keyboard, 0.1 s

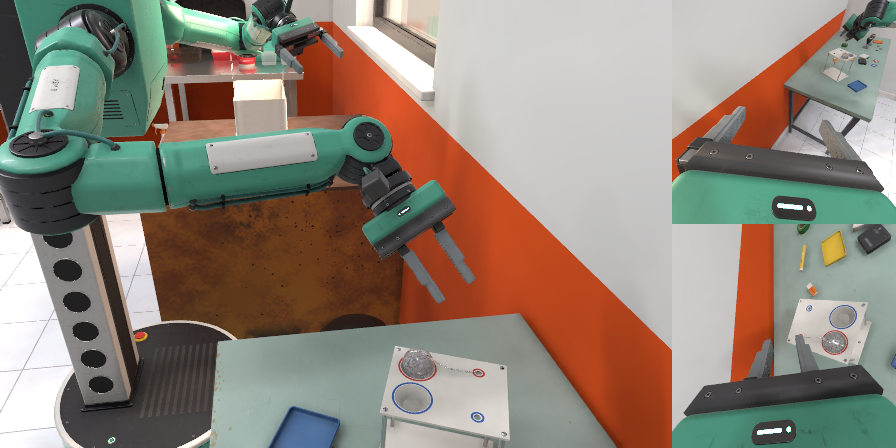R 147 376 528, 55 64 -54, -83 50 -24, 33. L -39 247 1256, 61 45 -65, -78 19 -60, 110. Camera 656, 0 48 88, 100 -1 0

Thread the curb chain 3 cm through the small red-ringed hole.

esc
